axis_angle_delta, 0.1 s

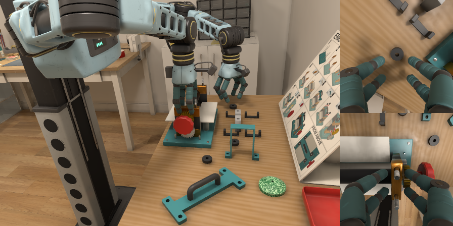R 393 -88 919, -1 -1 -100, 1 -100 1, 27, tips 19 -22 131, 19 22 131, -19 22 131, -19 -22 131. L 511 150 845, -1 -1 -100, -76 -65 1, 38, tips 18 27 131, 19 -27 131, -19 -27 131, -19 27 131. Base. Camera 546 -757 1257, -26 85 -46, 96 24 -10

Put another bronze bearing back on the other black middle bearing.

right position: 0.0 0.0 0.8; gripper: 2.8; thumb: 0.0 0.0 0.0; index: 0.0 0.0 0.0; middle: 0.0 0.1 0.0; ring: 0.0 0.0 0.0
left position: 0.0 0.0 0.0; gripper: 3.8; thumb: 0.0 0.0 0.0; index: 0.0 0.0 0.0; middle: 0.0 0.0 0.0; ring: 0.0 0.0 0.0
base: 0.0 0.0 0.0
